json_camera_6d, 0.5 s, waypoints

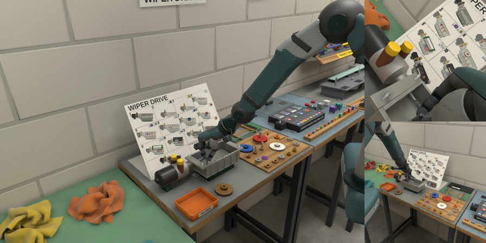R 94 131 1004, 0 90 44, -81 -26 53, 0, tips 16 38 124, 16 56 126, 7 45 63. Base. Camera 1472, -4 -91 -41
{"arm": {"position": [0.094, 0.131, 1.004], "rotation": [-0.587, 0.355, -0.727, -0.809, -0.263, 0.525], "gripper": 0.000, "thumb": [0.016, 0.038, 0.124], "index": [0.016, 0.056, 0.126], "middle": [0.007, 0.045, 0.063]}, "base": [0.000, 0.000, 0.000]}

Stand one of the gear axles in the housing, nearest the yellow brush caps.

{"arm": {"position": [0.094, 0.139, 1.007], "rotation": [-0.587, 0.355, -0.727, -0.809, -0.263, 0.525], "gripper": 0.000, "thumb": [0.018, 0.049, 0.121], "index": [0.018, 0.047, 0.122], "middle": [0.006, 0.045, 0.063]}, "base": [0.000, 0.000, -0.001]}
